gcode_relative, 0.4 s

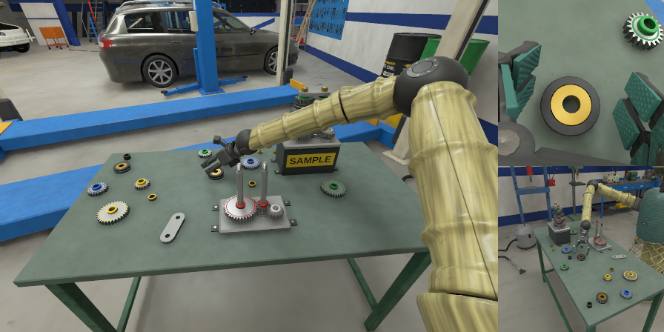R 911 -24 61, 54 52 -66, 69 -72 -1, 83. Base. Head -11 35. Camera 136 -18 584, 80 -16 -58, -20 -98 0

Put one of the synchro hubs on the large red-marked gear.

G91 G1 X0.4 Y0.3 Z-24.4 A0.0 B0.0 C0.0 S82.1
